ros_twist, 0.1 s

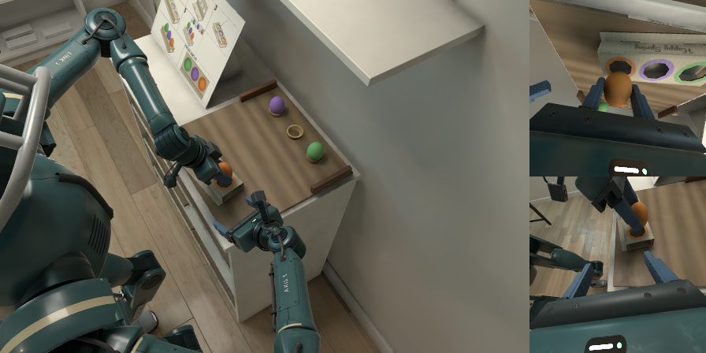R 401 -43 104, -13 82 -56, 99 16 1, 88. L 438 86 89, 50 -5 -87, 8 100 -1, 45. Base. Camera 205 -461 984, 30 45 -84, 85 -52 2

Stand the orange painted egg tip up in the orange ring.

right_twist: {linear: {x: 0.000, y: 0.000, z: 0.000}, angular: {x: 0.00, y: 0.00, z: 0.00}}
right_gripper: {position: 0.088}
left_twist: {linear: {x: -0.001, y: 0.001, z: -0.072}, angular: {x: 0.00, y: 0.00, z: 0.00}}
left_gripper: {position: 0.043}
cmd_vel: {linear: {x: 0.000, y: 0.000}, angular: {z: 0.00}}
